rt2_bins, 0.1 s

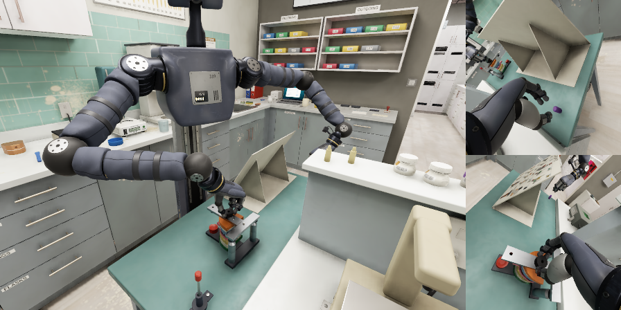R 394 -79 133, 0 1 -100, -8 100 1, 20, tips 14 29 124, 24 63 125, 6 65 125, -10 41 58, -21 40 52. L 290 495 86, 0 0 -100, 33 95 0, 23, tips 15 -28 124, 24 -66 126, 6 -66 125, -10 -40 66, -21 -39 59. Base. Camera 867 -377 566, -77 51 -39, 55 84 1

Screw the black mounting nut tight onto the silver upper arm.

0 128 128 128 128 128 128 243 128 128 128 128 128 128 129 129 128 127 129 127 128 128 128 128 128 128 128 128 128 193 128 128 128 128 128 128 128 128 128 128 128 128 128 128 128 128 128 128
